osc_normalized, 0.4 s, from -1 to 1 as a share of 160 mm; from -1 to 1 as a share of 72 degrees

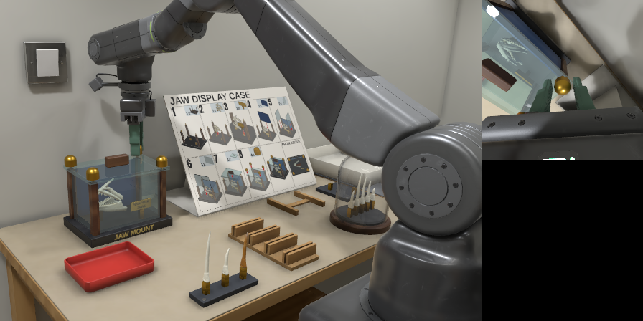R 772 15 154, -1 -1 -100, 77 -64 0, 32. Base. Camera -178 545 436, 72 -64 -27, -66 -75 4

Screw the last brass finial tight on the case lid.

[-0.001, 0.004, 0.003, 0.002, 0.002, 0.172, 0.72, 0.000, 0.000, 0.000]
